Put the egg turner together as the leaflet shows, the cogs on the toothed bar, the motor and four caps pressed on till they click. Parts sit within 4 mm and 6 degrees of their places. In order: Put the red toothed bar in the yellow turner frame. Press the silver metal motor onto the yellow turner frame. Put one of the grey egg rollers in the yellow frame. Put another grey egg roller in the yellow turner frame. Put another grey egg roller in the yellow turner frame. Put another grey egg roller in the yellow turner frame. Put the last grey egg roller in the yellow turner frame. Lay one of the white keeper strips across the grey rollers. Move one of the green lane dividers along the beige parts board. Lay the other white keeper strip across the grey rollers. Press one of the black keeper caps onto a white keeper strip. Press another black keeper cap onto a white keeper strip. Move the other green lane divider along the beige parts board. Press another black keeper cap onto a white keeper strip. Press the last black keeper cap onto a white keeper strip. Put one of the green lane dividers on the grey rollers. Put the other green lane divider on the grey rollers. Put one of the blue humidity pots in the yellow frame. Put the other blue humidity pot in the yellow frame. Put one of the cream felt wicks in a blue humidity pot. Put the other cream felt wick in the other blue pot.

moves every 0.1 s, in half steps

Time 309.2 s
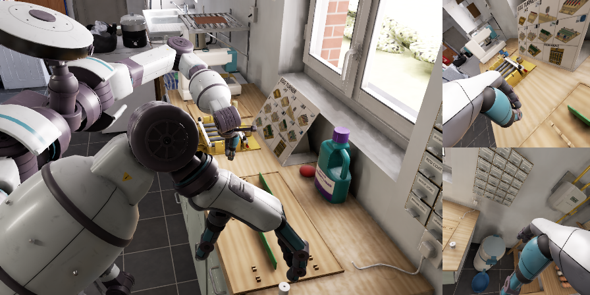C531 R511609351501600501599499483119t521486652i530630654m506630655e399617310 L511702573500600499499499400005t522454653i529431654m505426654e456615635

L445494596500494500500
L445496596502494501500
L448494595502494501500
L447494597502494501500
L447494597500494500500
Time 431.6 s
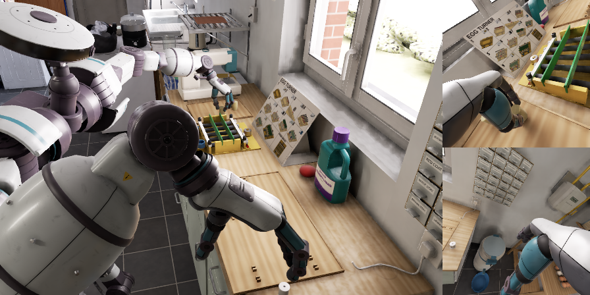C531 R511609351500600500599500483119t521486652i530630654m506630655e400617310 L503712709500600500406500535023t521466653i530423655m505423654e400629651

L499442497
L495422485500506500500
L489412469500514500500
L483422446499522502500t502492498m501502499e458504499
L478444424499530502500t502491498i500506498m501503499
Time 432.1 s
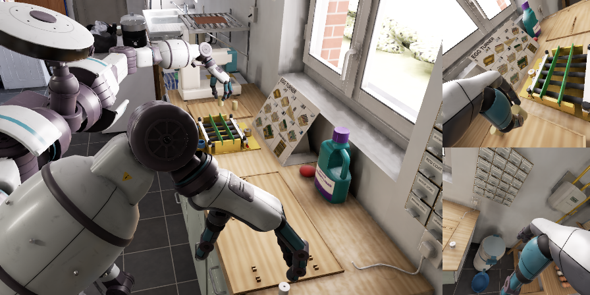C531 R511609351500600500599500483119t521486652i530630654m506630655e400617310 L501693701500600500411500545023t521466653i530423655m506423654e392628651

L474470412499536502500t502490498i500507498
L471490405499538502500t501490498m500503499
L469498404497538501500
L470500402497540501500e466514494
L469502404497540501500
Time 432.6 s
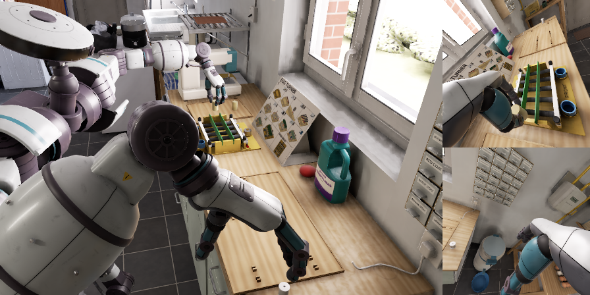C531 R511609351500600500599500483119t521486652i530630654m506630655e400617310 L493690677500600501431499572023t521466653i530423655m506423654e380630650

L472502403496538502500
L469502404496538502500
L472502403497540501500e483508496
L470502402497540501500
L470502402496538502500
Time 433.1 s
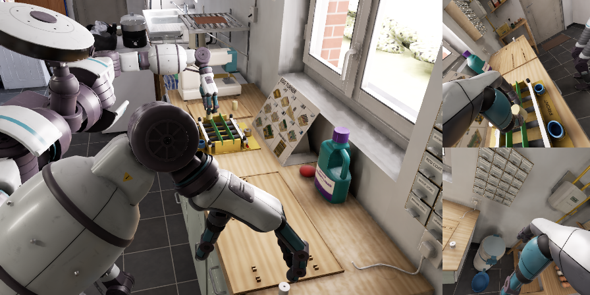C531 R511609351500600500599500483119t521486652i530630654m506630655e400618310 L486690652500600501459499591023t521466653i530423655m506423654e373632649

L470500402496538502500
L470502402497538501500e494504498
L471508405497538501500e498506499
L471520408499538502500e504502500
L476540423498532503500e506500502
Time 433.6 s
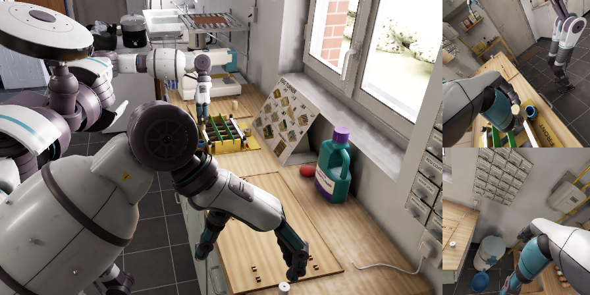C531 R511609351500600500599500483119t521486652i530630654m506630655e399617310 L478693628500600501491499600023t521466653i530423655m506423654e371632648

L486560448496520502500e511500502
L495562475497510501500e511500502
L497548493e509502501
L498524499e500500500
Lt501492498i499506498m500502499e500500500
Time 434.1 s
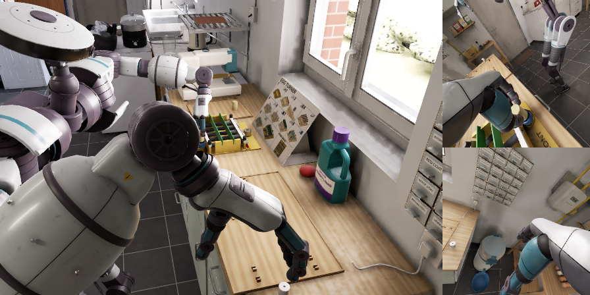C531 R511610351500600500599500483119t521486652i530630654m506630655e400617310 L477704624499600500498500600023t521466653i530423655m506423654e373632649

L501500498t501493499i499505499
hold
hold
L500500500
hold
hold
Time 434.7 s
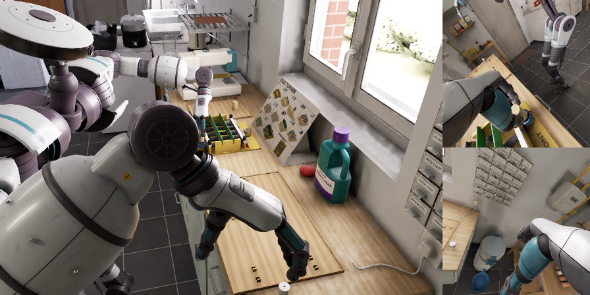C531 R511609351500600500599500483119t521486652i530630654m506630655e399617310 L477704623500600500498500600023t522466654i530422655m506423654e373632649

L500500500
L502502501499500502500
L502504501498500503500
L502506501498500503500
L502510501
L500512500
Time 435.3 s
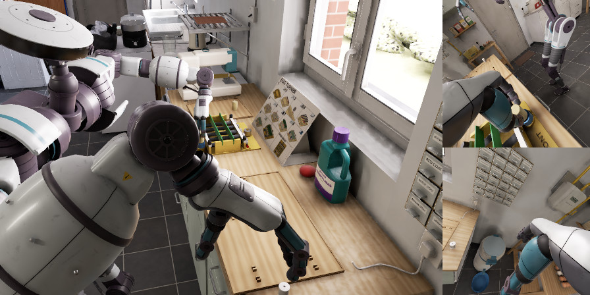C531 R511609351500600500599500483119t521486652i530630654m506630655e399617310 L477705624498600499498501600023t522466654i530422655m506423654e374632649

L498512499
L500510500
L500510500
L500510500
L500510500
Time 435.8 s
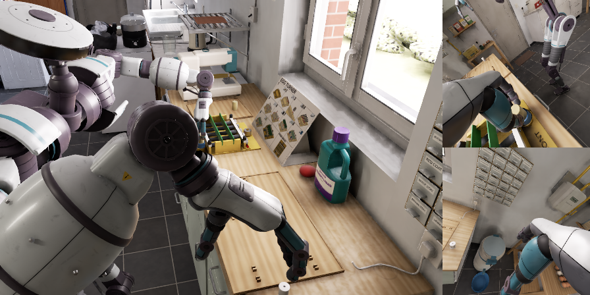C531 R511609351500600500599500483119t521486652i530630654m506630655e399617310 L477708623498600499497501600023t522466654i530422655m506423654e375631649

L500510500
L500512500e503506499
L500512500e503506499
L500510500e503506499
L500508500
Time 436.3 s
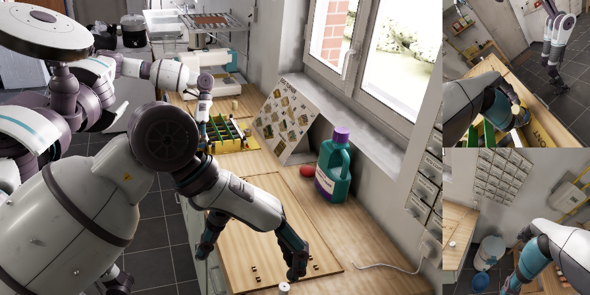C531 R511609351501600500599500483119t521486652i530630654m506630655e400617310 L477711623498600499498501600023t522466654i530422655m506423654e375632649

L500512500
L500510500
L500508500
L500508500
L500508500t500493498i500506498m500501500
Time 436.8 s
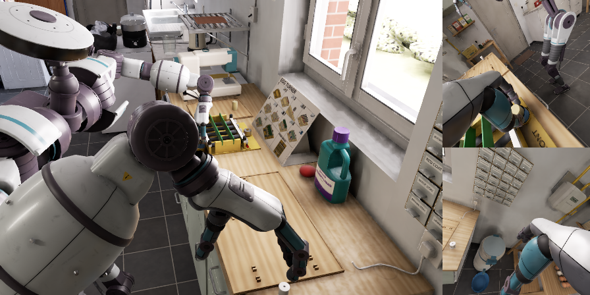C531 R511609351500600500599500483119t521486652i530630654m506630655e399617310 L477713623498600499498501600023t522466654i530422655m506423654e376632649

hold
L500500500t500491498i500507498m500502500
hold
Lt501491498
hold
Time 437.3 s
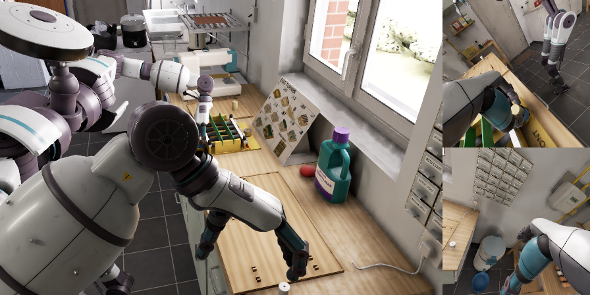C531 R511609351500600500599500483119t521486652i530630654m506630655e399617310 L477713623498600499498501600023t521466653i530423655m505423654e376632649

hold
hold
L499500502t501495499i500504499m500501499
Lt500499500i500501500m500501500
Lt500501500i500499500m500499500
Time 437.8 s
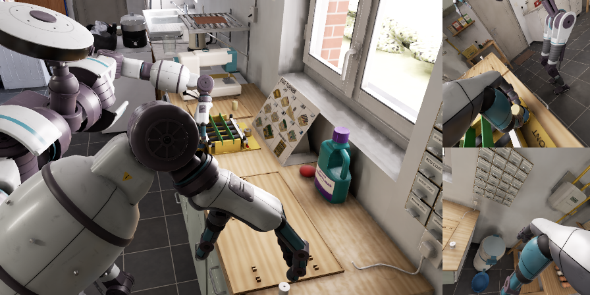C531 R511609351500600500599500483119t521486652i530630654m506630655e399617310 L477713624498600499498501600025t521468653i530421655m505422655e376632649

hold
Lt500501500i500499500m500498500
Lt500501500i500499500
Lt500505500i500495500m500495500
Li500492500m500493500
Li500494500
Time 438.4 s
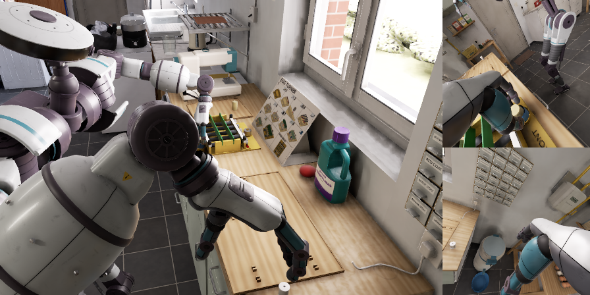C531 R511609351500600500599500483119t521486652i530630654m506630655e399617310 L477713624498600499498501600036t521472653i530415655m505416655e376632649

Lt501500500
Lt501498500
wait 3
L500488500
L502474501t500501500i500499500m500499500
L504454512500494500500t500504500i500496500m500495500
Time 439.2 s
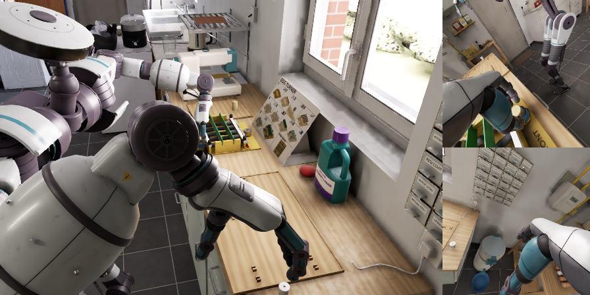C531 R511609351500600500599500483119t521486652i530630654m506630655e400617310 L477711624498600499498501600036t521471653i530414655m505414655e375632649

L510444525500486500500
L516456546500476500500e489502498
L524478563500466500500e492510497
L528490575500460500500
L529494576502460501500
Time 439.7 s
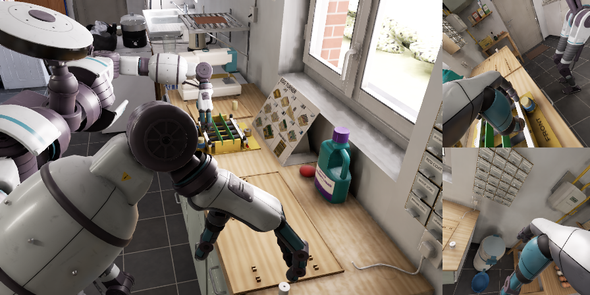C531 R511609351500600500599500483119t521486652i530630654m506630655e399617310 L482702636498600498474501597044t521474653i530410655m505409655e373632649

L529492576503460499500
L529490573503460499500e498504499
L527490572501460498500
L528492575501462498500
L529492576503460499500
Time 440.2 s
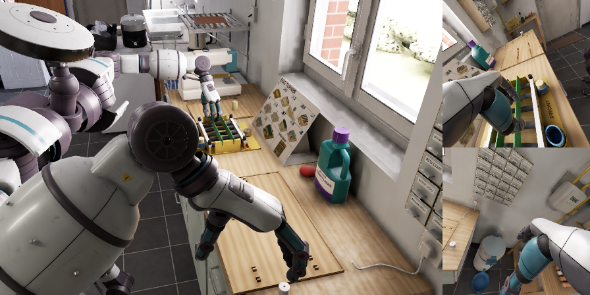C531 R511609351501600500599500483119t521486652i530630654m506630655e400617310 L489699655498600498442501582044t521474653i530410655m505409655e374632649

L529492576503460499500
L529492573503460499500e504498500
L529492573504460498500e511504502
L529492573504460498500
L528494575503460499500
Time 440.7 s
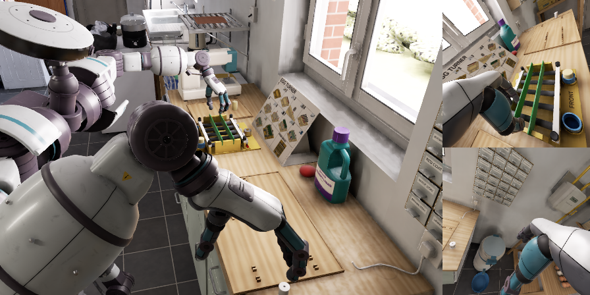C531 R511610351500600500599500483119t521486652i530630654m506630655e399617310 L496698675498600498417500556044t521474653i530410655m505409655e377631650

L529490573501460498500
L531490574503460499500
L528492575503460499500
L528492575504462498500
L529492573504460498500
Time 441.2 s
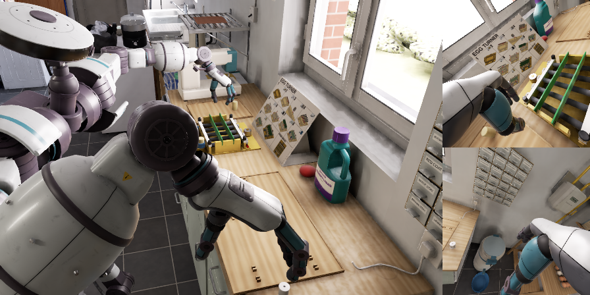C531 R511609351500600500599500483119t521486652i530630654m506630655e400617310 L503695694499600498403500524044t521474653i530410655m505409655e383628651

L529492573503460499500e531494503
Re500500500 L529492573503460499500
L531492574504460500500
L532488573504460500500
L528496575504460500500
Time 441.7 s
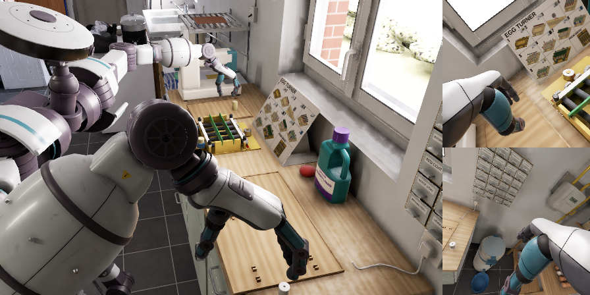C531 R511609351500600500599500483119t521486652i530630654m506630655e399617310 L511693713499600498401499488044t521474653i530410655m505409655e393624652

L528502575503460499500
L530514572503462499500
L524542556503470499500
L517562537504480500500
L507558519504490500500
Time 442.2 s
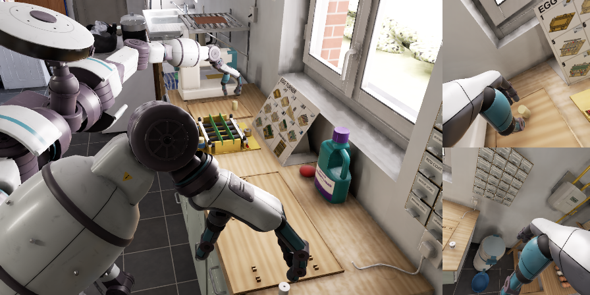C531 R511609351500600500599500483119t521486652i530630654m506630655e400617310 L516699729499600498408499460045t521474653i530410655m505409655e408621651

L503540507
L500520500
hold
hold
hold
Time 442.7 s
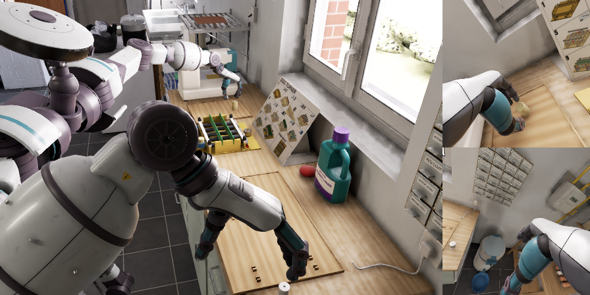C531 R511609351500600500599500483119t521486652i530630654m506630655e400617310 L517705730500600500409500459045t521474653i530410655m505409655e410621651

hold
hold
hold
L500498500500496500500
L501498498500492500500
L502498497500484500500
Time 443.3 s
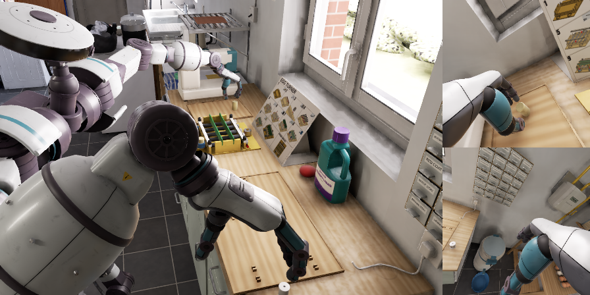C531 R511609351500600500599500483119t521486652i530630654m506630655e400617310 L517705730500600500410500455045t521474653i530410655m505409655e409621651

L503498495500476500500
L506498494501474498500e483500504
L505498496501474498500e487502501
L504500498500480500500
L501502498500488500500
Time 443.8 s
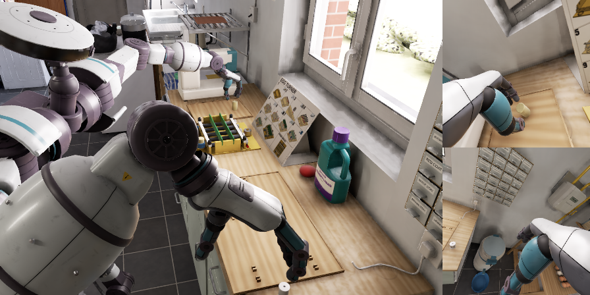C531 R511609351501600500599500483119t521486652i530630654m506630655e400617310 L518704729500600500422500438045t521474653i530410655m505409655e406621651

L501502498500494500500
hold
hold
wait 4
L505506503
L510512507
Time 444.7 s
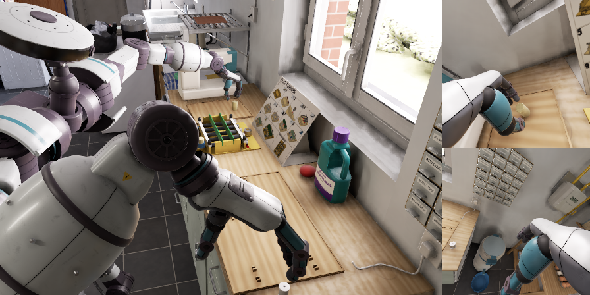C531 R511609351500600500599500483119t521486652i530630654m506630655e400617310 L518705729500600500423500437045t521474653i530410655m505409655e407621651

L517522511
L519528515
L517532511
L510532507
L502526504
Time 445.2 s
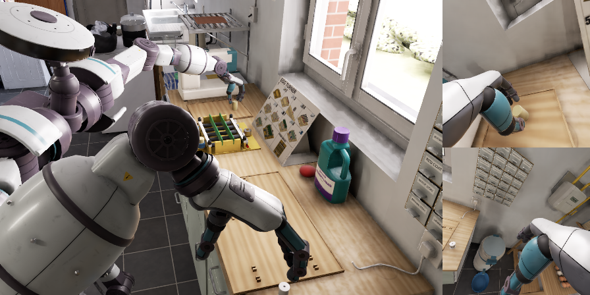C531 R511609351500600500599500483119t521486652i530630654m506630655e400617310 L522712732500600500423500437045t521474653i530410655m505409655e416621650

L500518500
L498510499
L500504500
hold
Lt500497500i500504500m500502500
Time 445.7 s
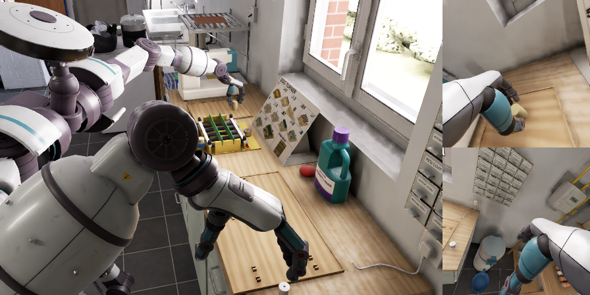C531 R511609351500600500599500483119t521486652i530630654m506630655e400617310 L522714732500600500423500437045t521474653i530410655m505409655e418621650

Lt500494500i500507500m500505500
Lt500494500i500507500m500505500
Lt500495500i500507500m500505500
Lt500496500i500507500m500505500
Lt500496500i500507500m500505500
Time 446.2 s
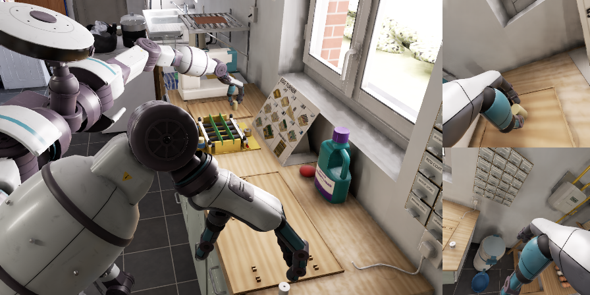C531 R511609351500600500599500483119t521486652i530630654m506630655e400617310 L522714732500600500423500437029t522467653i530420655m505416655e418621650

Lt500496500i500507500m500506500
Lt500501500i500502499m500506500
Lm500506500
Lm500506500
Lt500497500i500502500m500501500
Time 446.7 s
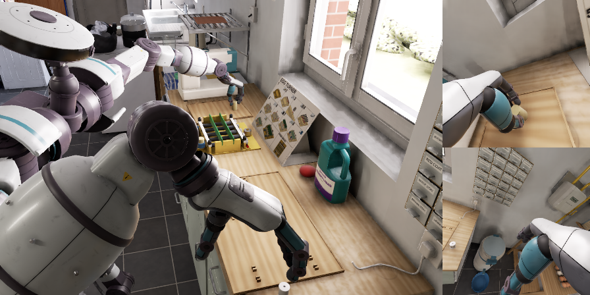C531 R511609351500600500599500483119t521486652i530630654m506630655e400617310 L522714732500600500423500437025t521469654i530423655m505424655e418621650

Lt500493499i500504499
Lt501489498i499506499m501501499
L500498500i499506498m501503498
L500490500t501492498i500505498
L500476500
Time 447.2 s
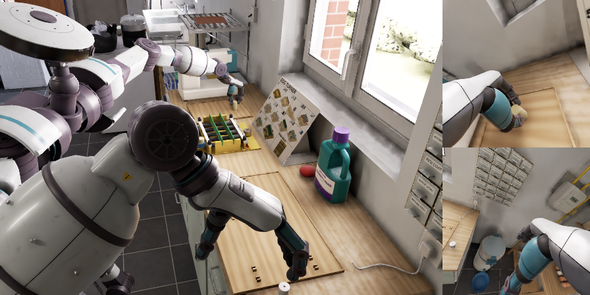C531 R511609351500600500599500483119t521486652i530630654m506630655e400617310 L522713732500600500423500437022t521467653i530423655m506424655e417621650

L496454495500504500500i500505499
L490438489500508500500
L476448478500520500500
L463468464500532500500
L456486457498538499500t500491498i499506498e426518507
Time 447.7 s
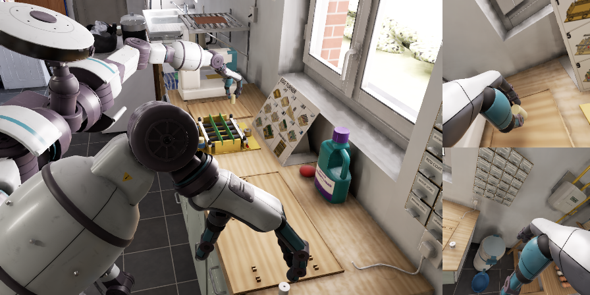C531 R511609351500600500599500483119t521486652i530630654m506630655e400617310 L518702727500600501415500448023t522467653i530423655m506423654e405621651

L457492456498538499500t500490498i499507498e434518503
L458494454497538501500e442516501
L455496455499538502500e443518499
Re497492501 L460486455498538499500t501490498
L457492456497538501500
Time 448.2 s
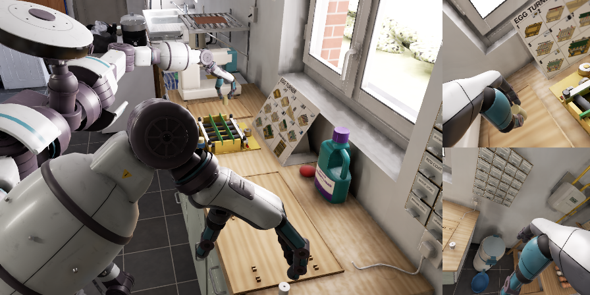C531 R511608351501600500599499483119t521486652i530630654m506630654e399616310 L508699716501600501402501479022t521466653i530424655m506423654e388625651

L453500455496540502500
L463486455496540500500
L458492454497538501500
L457494456499538502500
L458492454497538501500
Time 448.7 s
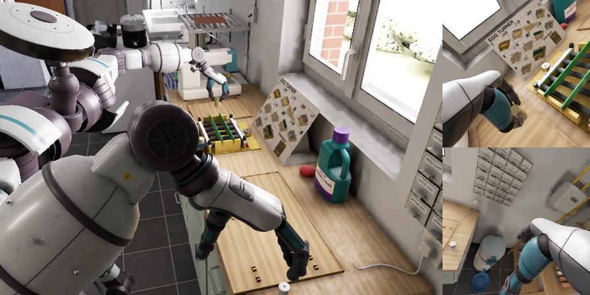C531 R511609351500600500599500483119t521486652i530630654m506630655e400617310 L496697704500600501401500513022t521466653i530424655m506423654e378630650

L460492455497538501500
L462494456497538501500
L463494457497540501500
L466492457499540502500
L466492457499538502500
